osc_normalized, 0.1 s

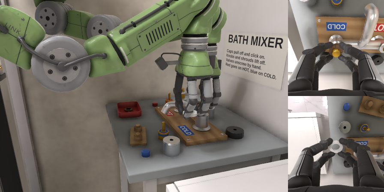R 421 -161 132, 0 0 -100, 0 100 0, 14, tips 19 -14 146, 18 15 146, -18 12 145, -18 -10 146. L 521 -41 99, 0 0 -100, 0 100 0, 14, tips 19 14 147, 18 -16 147, -18 -15 147, -18 14 147. Base. Camera 178 -641 341, 24 92 -30, 97 -25 -2

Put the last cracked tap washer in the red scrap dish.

[0.000, 0.000, 0.000, 0.000, 0.000, 0.000, 1.00, 0.000, 0.000, 0.000, 0.000, 0.000, 0.000, 0.000, 0.000, 0.000, 0.000, 0.000, 0.000, -0.001, 0.000, 0.010, 0.000, 0.000, 0.000, 1.00, 0.001, -0.006, -0.003, 0.000, 0.011, -0.003, 0.000, 0.016, -0.005, 0.000, -0.014, -0.005, 0.000, 0.000, 0.000]
